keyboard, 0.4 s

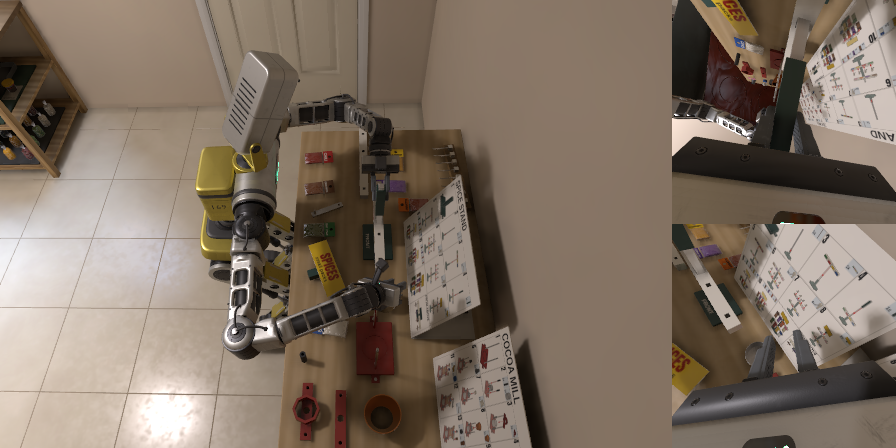R 123 1185 566, 54 66 53, 84 -34 -43, 26. L 90 1144 833, -2 50 -87, 100 0 -2, 25. Base. Camera 1402, -3 84 54, 100 4 0

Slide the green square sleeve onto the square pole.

L> f44 x10
